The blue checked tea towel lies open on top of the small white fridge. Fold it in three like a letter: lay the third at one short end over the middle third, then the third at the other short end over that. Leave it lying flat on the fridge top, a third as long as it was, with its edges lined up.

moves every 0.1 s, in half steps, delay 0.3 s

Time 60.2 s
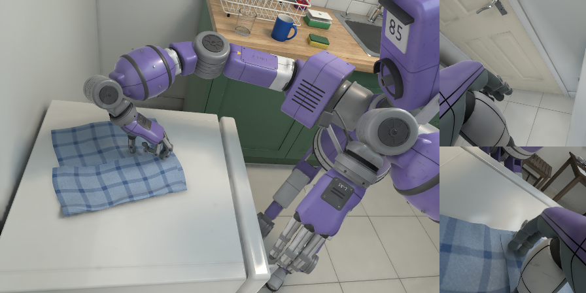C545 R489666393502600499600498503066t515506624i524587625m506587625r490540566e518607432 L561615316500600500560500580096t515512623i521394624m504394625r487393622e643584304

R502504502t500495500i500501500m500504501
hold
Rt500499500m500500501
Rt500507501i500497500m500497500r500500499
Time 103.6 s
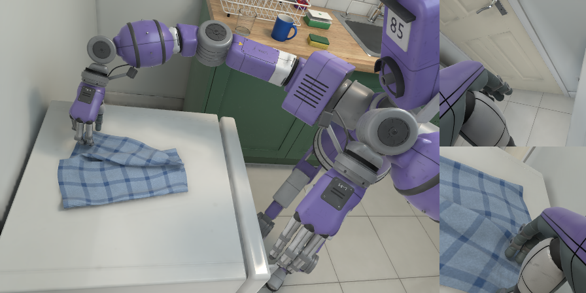C545 R451663398500600500482500402040t515519624i524572625m506574625r490540566e520605446 L561615316500600500560500580096t515512623i521394624m504394625r487393622e643584304

R500508500
R500514500
R500514500
R500512500
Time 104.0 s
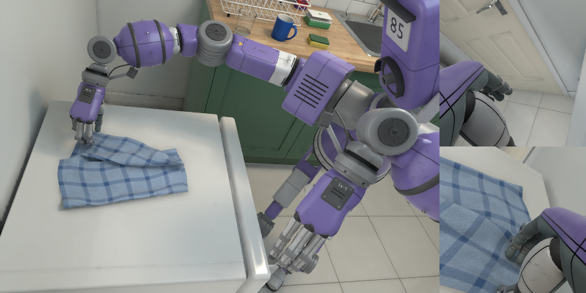C545 R451663398500600500482500402037t515521624i524573625m506574625r490540566e520606446 L561615316500600500560500580096t515512623i521394624m504394625r487393622e643584304

hold
R500504500
hold
hold
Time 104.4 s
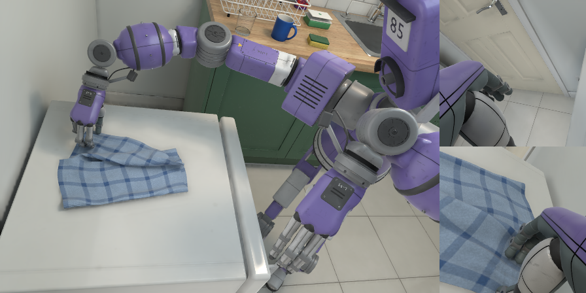C545 R451666398500600500481500402038t515520624i524573625m506574625r490540566e520607446 L561615316500600500560500580096t515512623i521394624m504394625r487393622e643584304

R500504498t500501500i500499500m500498500
Rt500508499i500497500m500497499r500500499
R499504496t501516497i499493499m500493498r500500497
Rt502523494i499490498m500490497
R499504496t502518495i499491498m500491498r500500497
Rt501512497i499492499m500493499r500500497
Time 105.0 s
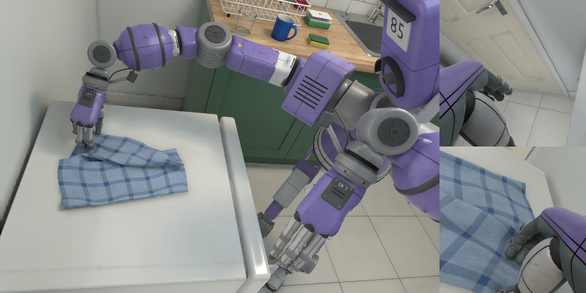C545 R451666397500600500481500402036t515521624i524572625m506572625r490540566e520607445 L561615316500600500560500580096t515512623i521394624m504394625r487393622e643584304

R499500496m500495500r500500497
Rt500504500i500495500m500495500r500500497
R499500496t500502500r500501497
Rt499501501r500501497
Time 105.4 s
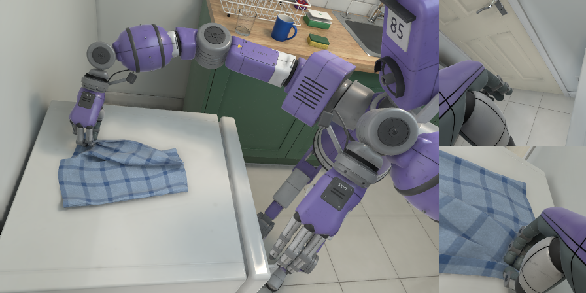C545 R451666397500600500482500402001t517545619i522560623m506561622r490540562e520607444 L561615316500600500560500580096t515512623i521394624m504394625r487393622e643584304

R501502496t499498501i500498500m500499500
R499502496t499497502i500500501m500500501r500501498
Rt499495502
Rt499495502i501502501m500501501r500501500
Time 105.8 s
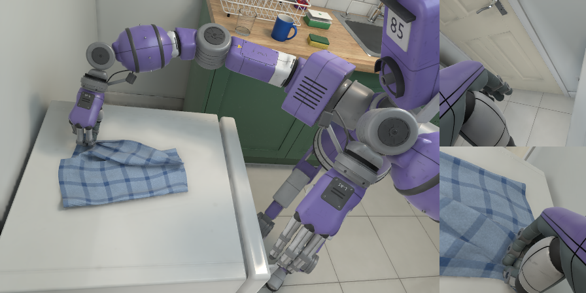C545 R451666396500600500482500402000t517544620i523558624m506558623r490541558e520607444 L561615316500600500560500580096t515512623i521394624m504394625r487393622e643584304

Rt499496502m500501501r500500502
Rt499496501r500500503
Rm500501501r500499504
Rt500496501
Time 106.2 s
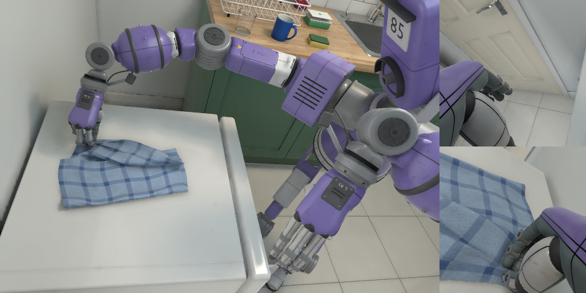C545 R450666395500600500482500402004t516539623i523557624m506559624r490542557e520607443 L561615316500600500560500580096t515512623i521394624m504394625r487393622e643584304

Rr500499503
hold
Rr500500502
Ri500501501r500500502
Rt500497501
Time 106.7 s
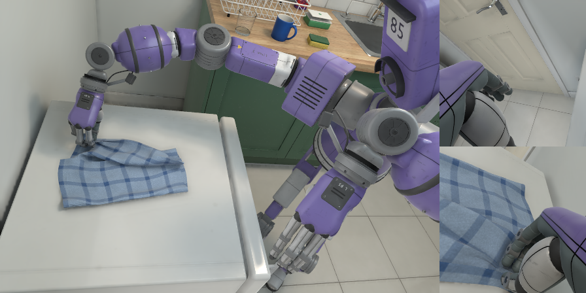C545 R450666395500600500482500402006t515537623i523558624m506559625r490541562e520607443 L561615316500600500560500580096t515512623i521394624m504394625r487393622e643584304

hold
hold
hold
Rr500500501
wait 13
R501504504
R502504509502500498500t500497501i500502500m500501500
R501502514504500499500t499492501i500507500m500506500r500500501
R501502516t499495501i500504500m500503500
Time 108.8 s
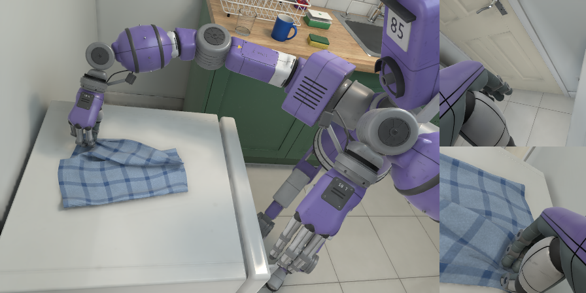C545 R451666395500600500482500402007t516536623i523558625m506559625r490541565e520607443 L561615316500600500560500580096t515512623i521394624m504394625r487393622e643584304

R502502513t500490500i500508500m500507500
R502502509t500494500i501504500m500502500
R503502507t500488500i501509500m500507500
R501502506t500493500i501506500m500503500
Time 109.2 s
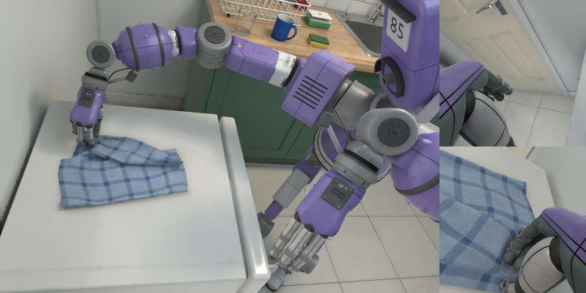C545 R451666398500600501482501402019t515531624i523564625m506564625r490541566e520606445 L561615316500600500560500580096t515512623i521394624m504394625r487393622e643584304

R501502506t500489500i500511500m500507500
R501502506i500507501m500504501
R501502506t500489499i499511500m500509500
R501502506t500498500
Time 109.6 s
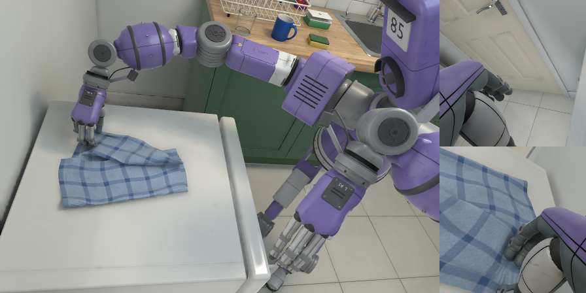C545 R451666399500600501482501402036t515520624i524573625m506570625r490541566e520606446 L561615316500600500560500580096t515512623i521394624m504394625r487393622e643584304

R501502504t500498500i500510499m500510500
R501502504t500501501i500506500m500508501
Ri500503500
R500500502i500496501m500504501
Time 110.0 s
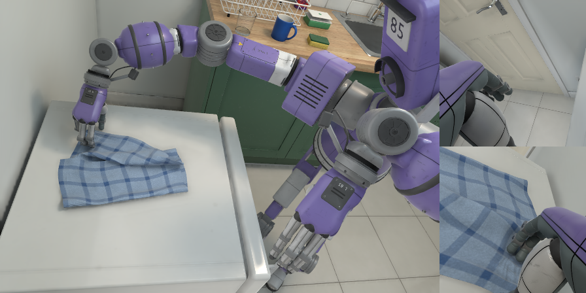C545 R452666401500600501482501402053t515513624i523584625m506579625r490541566e521606448 L561615316500600500560500580096t515512623i521394624m504394625r487393622e643584304

R500494500i500494500
R500486500t500503500i500497500m500499500
R499484492498502500500t500504500i500494500m500491500
R497486485496502501500t500504500m500488500
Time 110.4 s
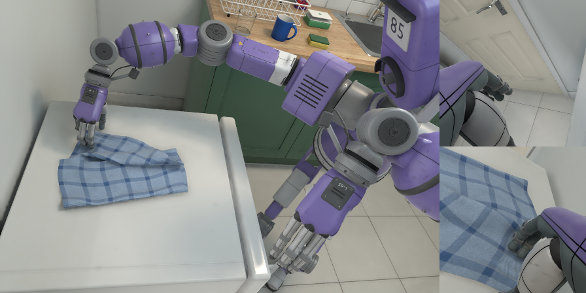C545 R452665401500600501482501402056t515513625i523583625m506585626r490541566e521606448 L561615316500600500560500580096t515512623i521394624m504394625r487393622e643584304

R496492477t500504500i500495501m500495500
R495496475t500504500i500495500m500495500
R495498475t500504500i500495500
R495498481t500501499i500498499m500498499
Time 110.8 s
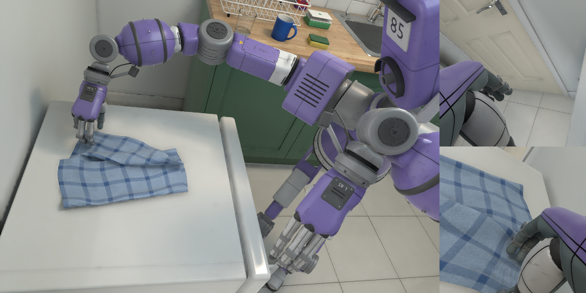C545 R451663398500600500481500402044t515517625i523577625m506575626r490541566e521605447 L561615316500600500560500580096t515512623i521394624m504394625r487393622e643584304

R498500487t501509498i500495499m500495498r500500498
Rt500502500i500499500m500498500r500499500
Rt500507499i500496500m500496499r500500499
Rt500497501i500501501m500502501r500500501
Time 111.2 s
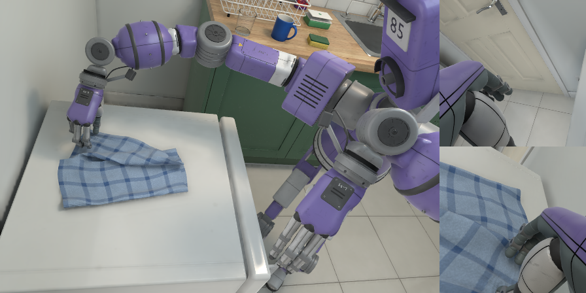C545 R450662394500600500481500402037t515521624i523573625m506572625r490541566e520605444 L561615316500600500560500580096t515512623i521394624m504394625r487393622e643584304

hold
R500504500t500496501m500503501
R498508500
R498510500
R500510500
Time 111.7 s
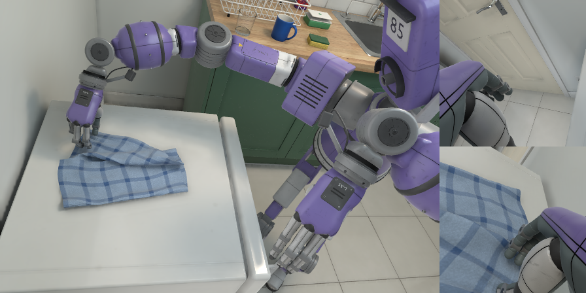C545 R450663394500600500481500402034t515523624i523572626m506571625r490540566e520605443 L561615316500600500560500580096t515512623i521394624m504394625r487393622e643584304

R500510500
R500512500
R500508500
R500504500
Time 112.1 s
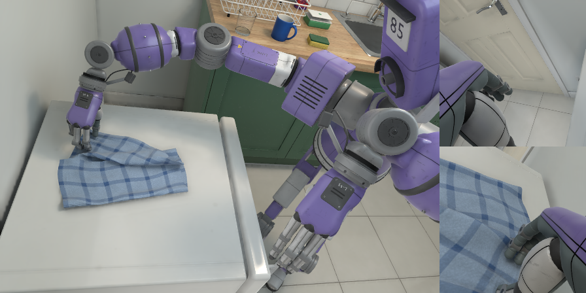C545 R450665394500600500481500402035t515522624i523572626m506572625r490540566e520606443 L561615316500600500560500580096t515512623i521394624m504394625r487393622e643584304

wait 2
R500504498t500503500i500498500m500499500
R499504496t500508499i500495499m500496499r500500499
R499504496t501516496i500492498m500493498r500500497
R499504496t502523493i499489497m500489496
